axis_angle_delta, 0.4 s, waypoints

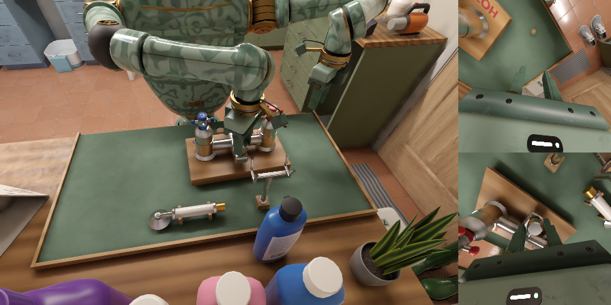R 512 95 1008, 0 1 -100, 76 -65 0, 37. L 400 338 1033, 0 1 -100, -60 80 0, 34. Base. Camera 892 -19 1440, -63 13 -76, 17 98 3

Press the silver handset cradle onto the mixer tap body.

right position: 0.0 0.0 0.0; rotation: 0.00 -0.01 1.00 49.7; gripper: 3.6
left position: 0.0 0.0 0.0
base: 0.0 0.0 0.0
